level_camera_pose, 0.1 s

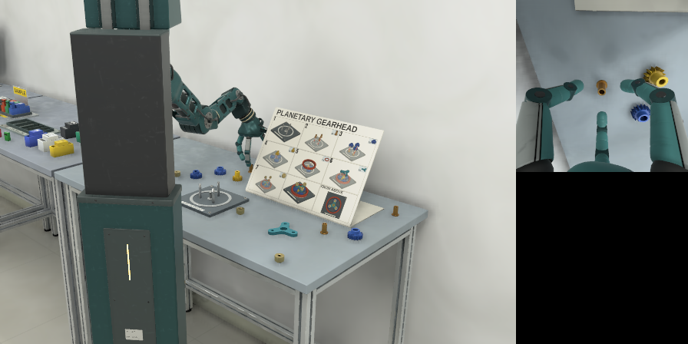R -19 693 2062, 0 100 0, -95 0 -32, 65, tips 0 -41 152, 35 20 153, -35 20 153. Base. Camera 745, 0 34 94, 100 -1 0
R495673765500600500405500468065t500500500i500500500m500500500 B500500500

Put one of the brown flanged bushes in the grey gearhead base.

R495675765500600500405500468058t500505500i495497500m505497500
